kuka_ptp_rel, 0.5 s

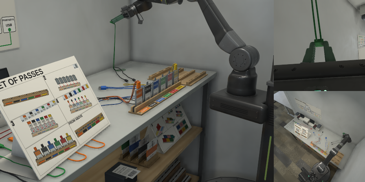R joints -7 49 35 56 62 112, 817 221 1222, 42 79 -45, -89 46 -1, 20. Torso joints 493. Base. Camera -723 1481 1413, 69 -65 -31, -69 -73 0

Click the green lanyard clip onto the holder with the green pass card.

PTP_REL {A1 1.52, A2 -1.58, A3 -7.90, A4 -2.29, A5 5.04, A6 8.31}
GRIP(0.2)
